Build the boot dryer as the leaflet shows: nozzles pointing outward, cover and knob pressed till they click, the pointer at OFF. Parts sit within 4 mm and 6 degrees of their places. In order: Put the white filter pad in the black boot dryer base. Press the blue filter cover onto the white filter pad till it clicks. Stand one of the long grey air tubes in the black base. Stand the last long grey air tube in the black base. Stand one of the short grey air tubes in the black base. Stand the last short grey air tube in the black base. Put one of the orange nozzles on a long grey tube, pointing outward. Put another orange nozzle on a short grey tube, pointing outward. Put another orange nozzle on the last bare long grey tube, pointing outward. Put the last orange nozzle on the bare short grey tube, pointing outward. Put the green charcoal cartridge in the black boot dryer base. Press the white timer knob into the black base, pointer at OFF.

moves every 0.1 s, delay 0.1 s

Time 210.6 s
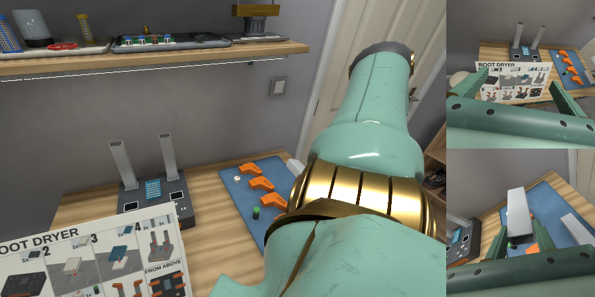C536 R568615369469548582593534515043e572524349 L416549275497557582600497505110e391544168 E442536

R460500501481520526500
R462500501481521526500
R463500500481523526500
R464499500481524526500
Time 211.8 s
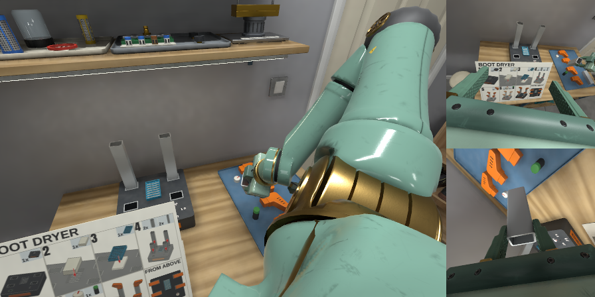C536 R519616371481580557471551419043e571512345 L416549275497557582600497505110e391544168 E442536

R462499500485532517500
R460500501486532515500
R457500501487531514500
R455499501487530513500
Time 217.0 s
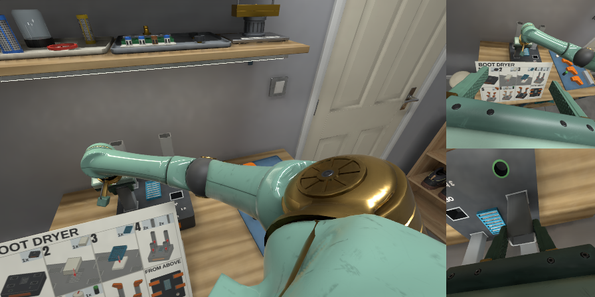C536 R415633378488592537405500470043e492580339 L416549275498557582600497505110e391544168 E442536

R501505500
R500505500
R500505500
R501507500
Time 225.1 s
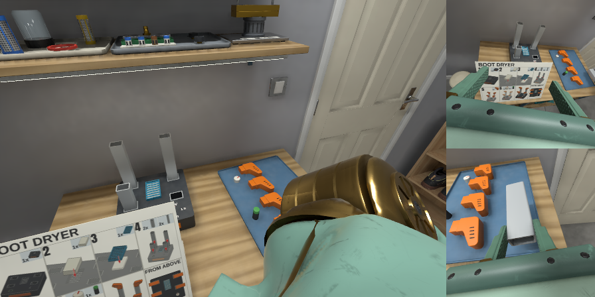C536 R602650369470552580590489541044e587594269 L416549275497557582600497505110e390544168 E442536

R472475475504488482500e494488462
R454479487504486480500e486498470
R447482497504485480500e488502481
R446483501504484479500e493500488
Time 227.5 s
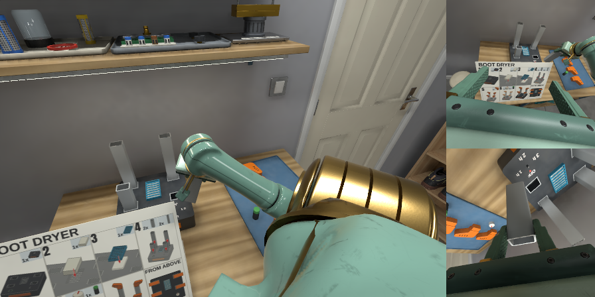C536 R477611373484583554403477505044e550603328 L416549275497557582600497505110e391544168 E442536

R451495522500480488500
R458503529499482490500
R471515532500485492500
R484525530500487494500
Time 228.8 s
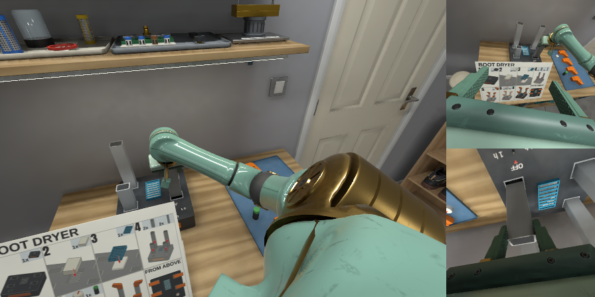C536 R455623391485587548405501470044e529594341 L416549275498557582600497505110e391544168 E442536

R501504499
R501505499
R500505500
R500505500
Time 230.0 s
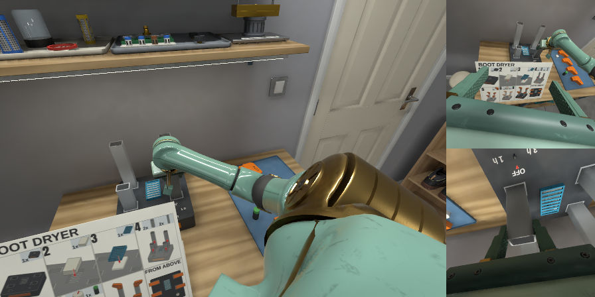C536 R455630391485586548405500470044e531596340 L416549275498557582600497505110e391544168 E442536

R500505499500500500500
R500505500
R500505500
R500504500
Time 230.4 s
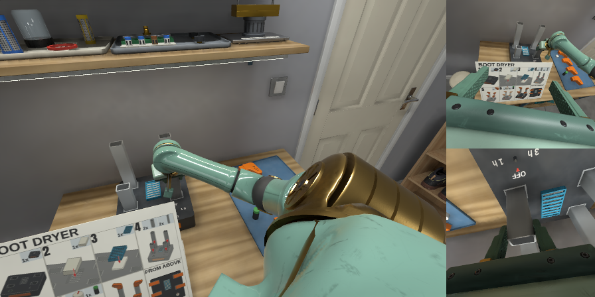C536 R455633391485586548405501469044e531596339 L416549275498557582600497505110e391544168 E442536

R500504500
R500505500
R500505499
R500505500
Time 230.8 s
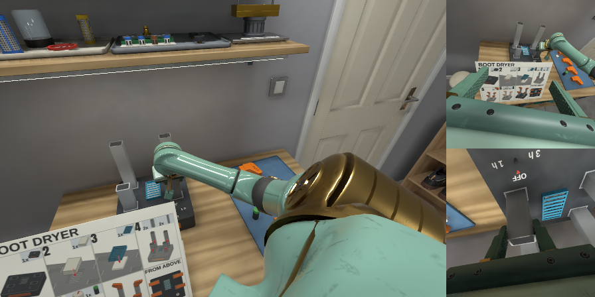C536 R455635391485586548405500470044e531597339 L416549275498557582600497505110e391544168 E442536

R501506500
R501508500
R501511500
R500513500
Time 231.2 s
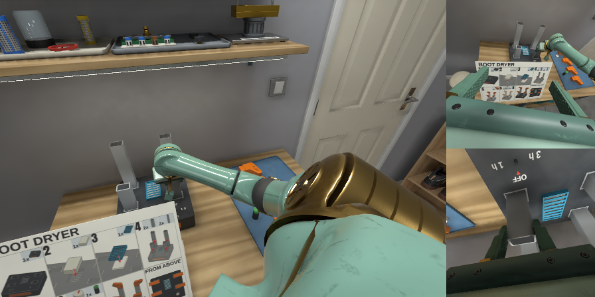C536 R455635392485586549405501470044e531597339 L416549275498557582600497505110e390544169 E442536

R500501501500500500500
hold
R500501502
hold
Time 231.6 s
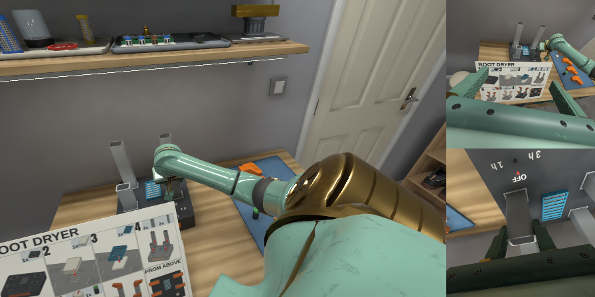C536 R455635391485586549405500469044e531597339 L416549274498557582600497505110e391544168 E442536

hold
R500501501500500500519
hold
hold
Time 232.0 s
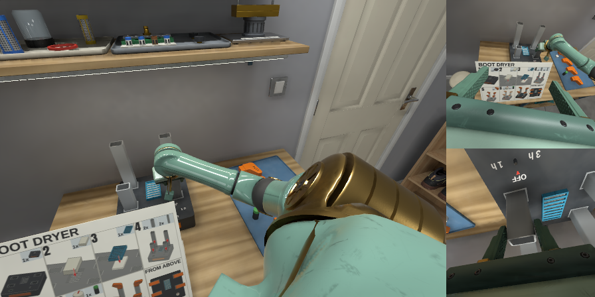C536 R455636391485586549405500470063e531597339 L416549275498557582600497505110e391544168 E442536

R501488499
R501472499
R501458501497498503500
R502448502492494507500
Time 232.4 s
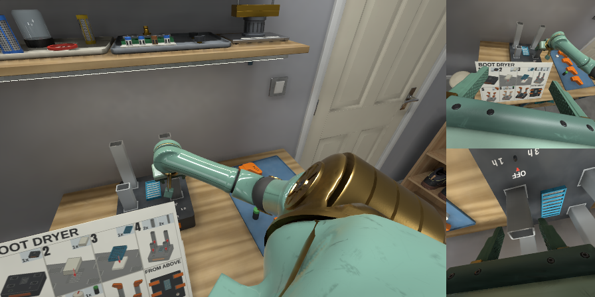C536 R455630391485586549405500469063e531596339 L416549275498557582600497505110e391544168 E442536

R514445500489489511500
R529449496488486515500
R539453493492485517500
R542454490497485517500e555491492
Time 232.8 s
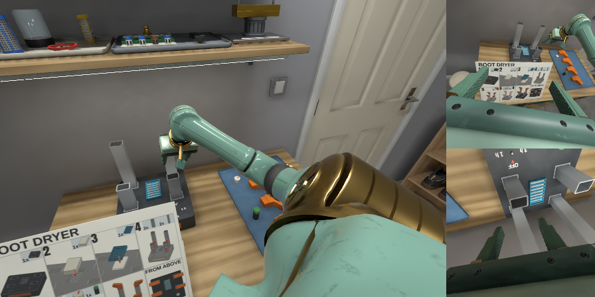C536 R462608391465588533412481457063e542589345 L417549275498557582600497505110e391544168 E442536

R543455485502485516500e546502481
R542458481506485514500e536510474
R543459478510485512500e530514470
R543461475513485511500e523514470
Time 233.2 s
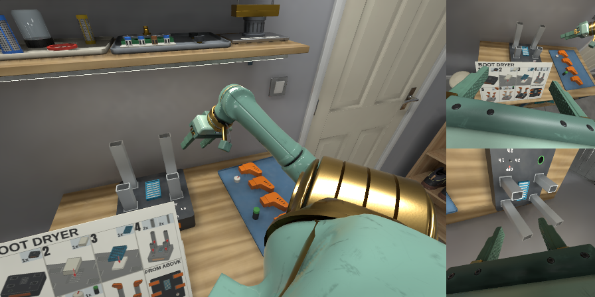C536 R480589385439575524431463438063e562590337 L416549275498557582600497505110e391544168 E442536

R542461471517485509500e520512472
R539460467520484506500e518508476
R533462466520484503500e516502482
R527465467520485501500e514498488
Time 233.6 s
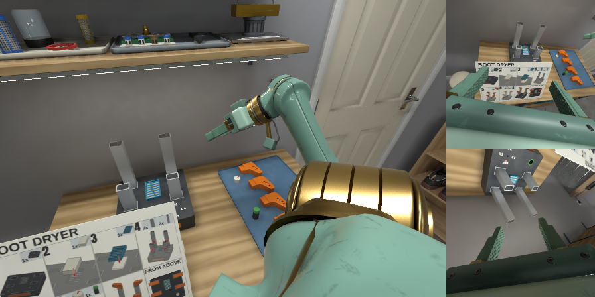C536 R497572372424560525451473417063e571595325 L416549274498557582600497505110e390544168 E442536

R520471471518487500500e512495493
R515476477514489499500e510493498
R510485486509493499500
R504494494
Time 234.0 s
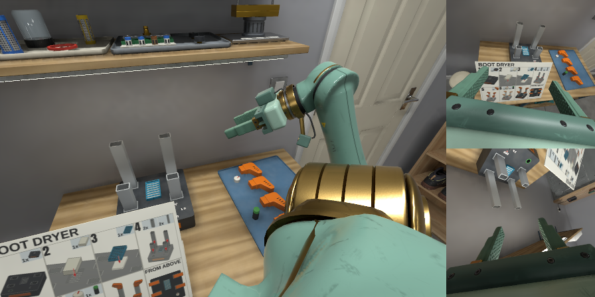C536 R507559360419553526468497405063e576594321 L416549275498557582600497505110e391544168 E442536

hold
R500500500500499500500
R500500500
hold
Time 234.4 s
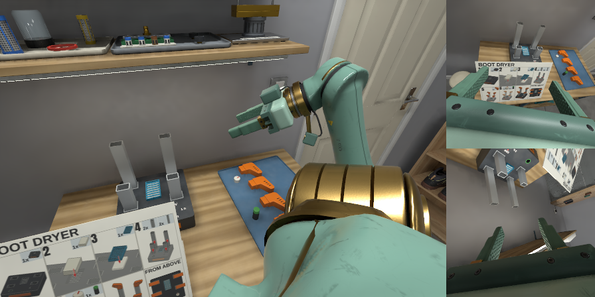C536 R508558359419553525471500404063e576593321 L416549275498557582600497505110e391544168 E442536

R500501500e505498499 L500502500
R500506500e513498495 L500506500e499506500
R500511500e517500492 L500511500e499511500
R500516500500500500500e516504492 L500516500e498516501
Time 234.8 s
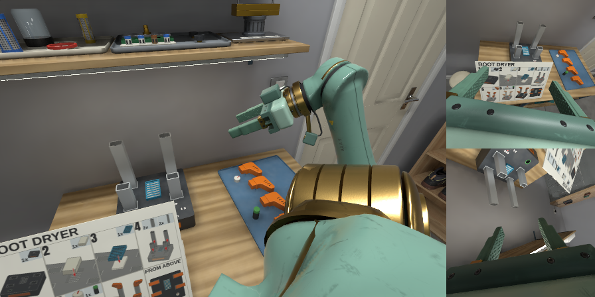C536 R508558359419553525471500404063e579592320 L417549275498557582600497505110e391544168 E442536

R500521500e514510492 L500521500e497520501
R500524500e511514490 L499525500e497523500
R500527500e509516489 L499528500e497525500
R500525500e507516491 L500525500e497524501
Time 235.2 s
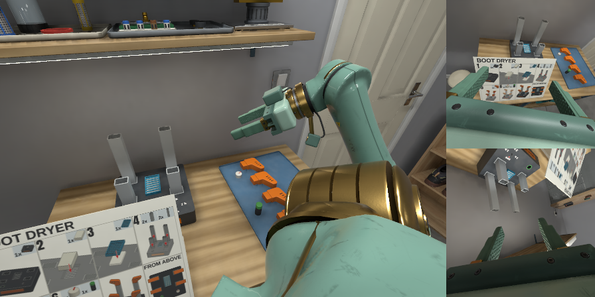C536 R509559358419553524471500404063e587587315 L418550274497557582600497505110e391544167 E442536

R500523500e505516494 L501523500e496522502
R500521500e504515496 L500521500e496521502
R500522500e504516495 L500522500e496522502
R500523500e503516494 L500523500500500499500e496523502
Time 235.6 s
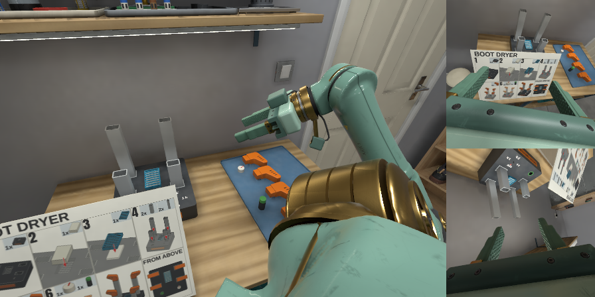C536 R512560356419553525471500404063e592584310 L420551272497557582600497505110e392544166 E442536

R500520500e503515496 L500521500e496521502
R500521499e502515495 L500521499e495521502
R500523499e502516494 L500522499e495521503
R500523500499500500500e502516494 L500522500e495521503
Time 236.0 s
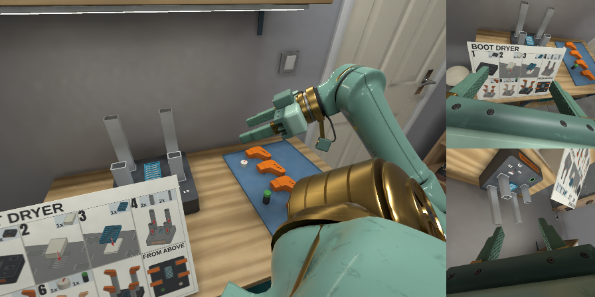C536 R514560355419553525471500404063e596582306 L423551271498557582600496505110e392544166 E442536

R500521500e501515495 L500521500e495521504
R500519500e501515495 L500520500e495519503
R501521499e501515493 L500521500e495519503
R501521499e501515492 L500521499e494520504
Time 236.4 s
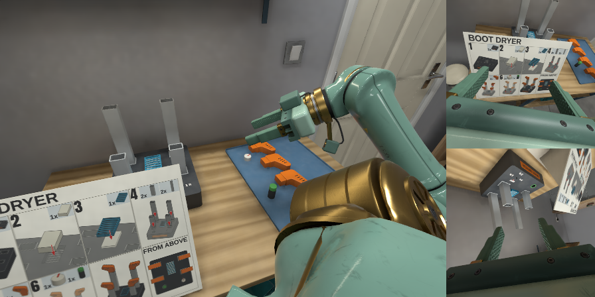C536 R517559353419553524471499404063e599579302 L426551269498557582600496505110e393543165 E442536

R500521500e501514492 L501521499e494520504
R500520500e502512491 L501520499e494519504
R501515500501500500500e502510492 L501515500e494515505
R501510499e502506493 L501510499e495510504
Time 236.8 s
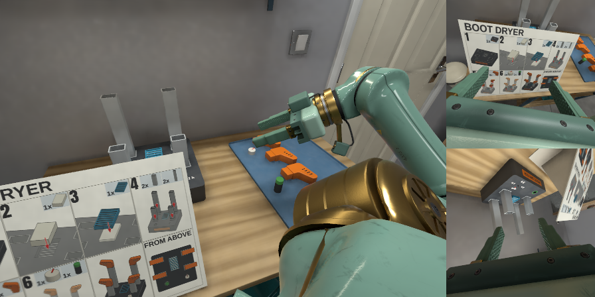C536 R521559351419553524471499404063e604575296 L429550267498557582600497505110e394542164 E442536

R501505499e504500493 L501505499500500501500
Re503497496 L501501499
R501500500500500501500
R500500500
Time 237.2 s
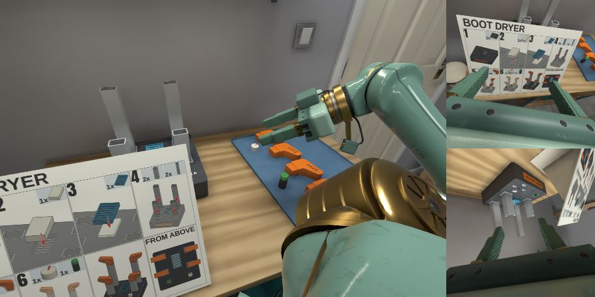C536 R523557349419553525471500404063e607571293 L431548265497557582600497505110e394540164 E442536

hold
hold
R500502508499499502500
R499505522498497506500
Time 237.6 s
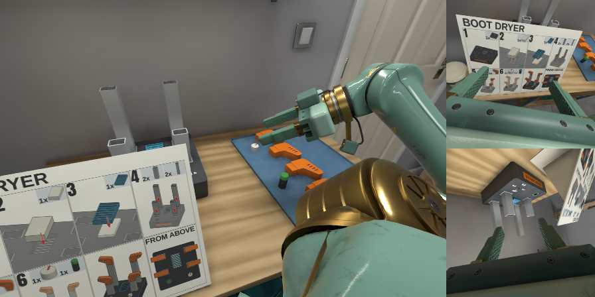C536 R523557349419553525471500404063e606571293 L432548265497557582600497505110e394540164 E442536

R500507537498494511500
R503506547498492514500
R505506554498491515500
R504506557499491514500
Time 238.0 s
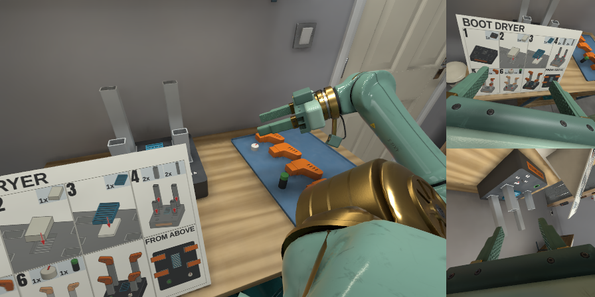C536 R523559364410541515480493402063e602576302 L432548265497557582600497505110e394540164 E442536

R501508558500490513500
R497510557500489512500
R489516553501489508500e462495553
R479522547504489504500e451498553
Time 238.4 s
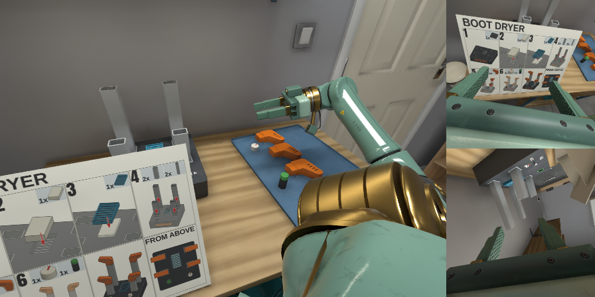C536 R524562388402521499499490401063e592576322 L432548265497557582600497505110e394540164 E442536

R469528536506490498500e448500545
R460535522508492491500e452504532
R456539512510493484500e461503521
R457542508511495479500
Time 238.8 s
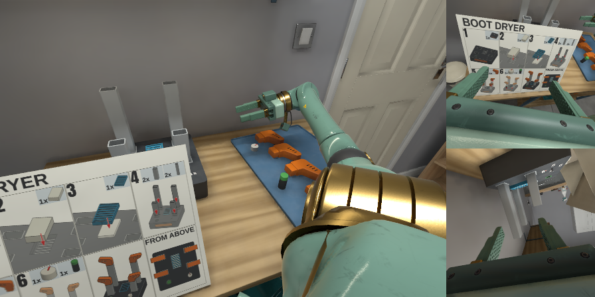C536 R511575404404524484516497401063e571576342 L431549265497557582600497505110e394540164 E442536

R465544507512497474500
R475546509513497469500
R489542512515497464500
R504533515516498460500
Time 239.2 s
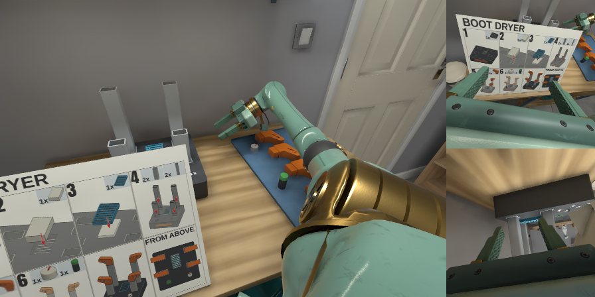C536 R495595408421559484524506403063e560574348 L431549265497557582600497505110e394540164 E442536

R519520517515498459500
R532508518514497459500
R541498520513497460500
R546491521512497462500
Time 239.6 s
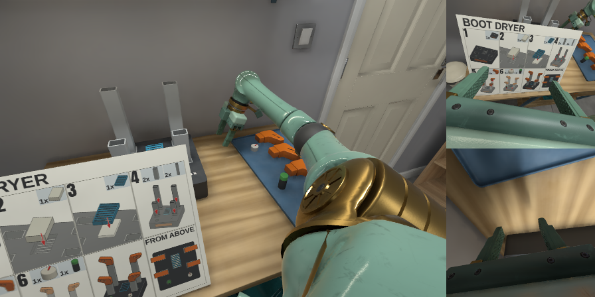C536 R502605415470595499534509406063e554565354 L431549265497557582600497505110e394541164 E442536

R549487522511497463500
R551486524510499464500
R549487525509501468500
R546491525509503471500
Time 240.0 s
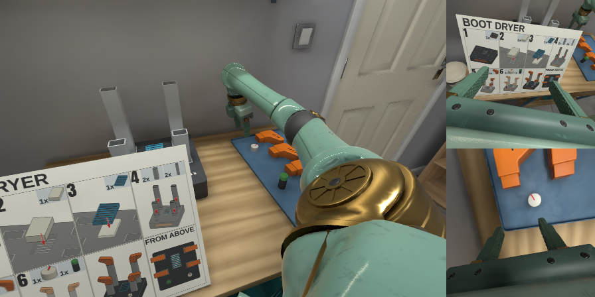C536 R523600425524596514540503409063e548560357 L431549265497557582600497505110e394541164 E442536

R537501520507504478500
R523515511504503488500
R511518505
R504510502
